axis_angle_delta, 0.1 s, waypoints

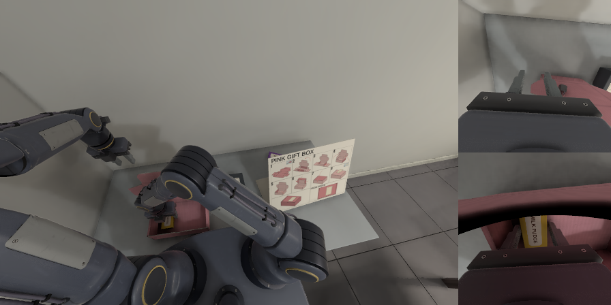R 295 229 18, 0 0 -100, -4 -100 0, 59. L 458 329 263, 11 0 -99, 0 -100 0, 40. Base. Camera 46 -11 761, 61 -11 -79, -18 -98 0

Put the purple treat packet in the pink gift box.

right position: 0.0 0.0 3.0; rotation: -0.99 -0.15 0.01 0.3
left position: 0.1 -0.1 0.0; rotation: 1.00 -0.06 0.04 0.2
base: 0.0 0.0 0.0
